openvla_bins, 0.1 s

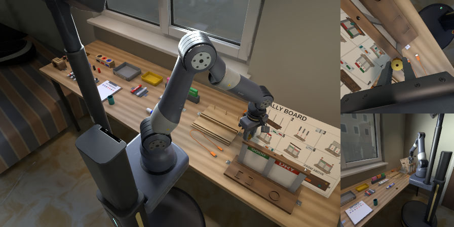R 345 98 1007, 4 71 71, -89 34 -30, 26. Base. Camera 1792, -4 -71 -71

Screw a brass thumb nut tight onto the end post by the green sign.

127 129 129 128 128 128 0 128 128 128
